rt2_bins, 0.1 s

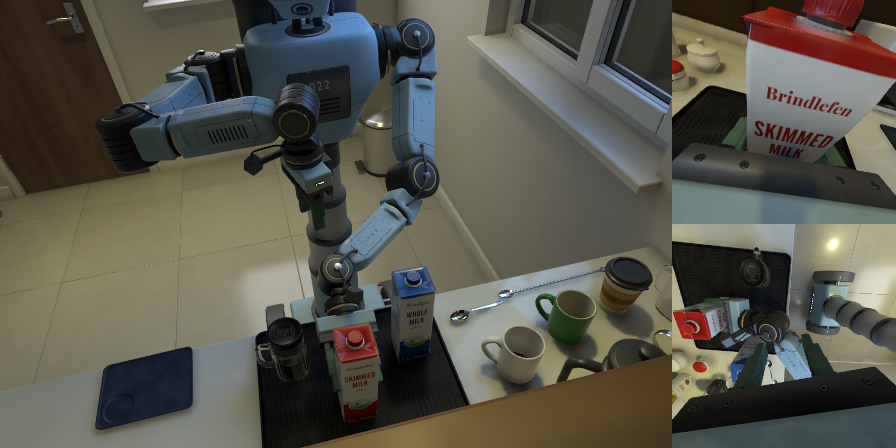R 420 -83 346, 0 1 -100, -96 -28 0, 48. L 641 -62 124, 94 -3 -34, -2 -100 4, 67. Camera 1083 -140 917, -73 11 -67, 21 97 -7

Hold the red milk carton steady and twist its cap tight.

0 128 128 128 128 128 128 143 128 128 127 128 129 128 70
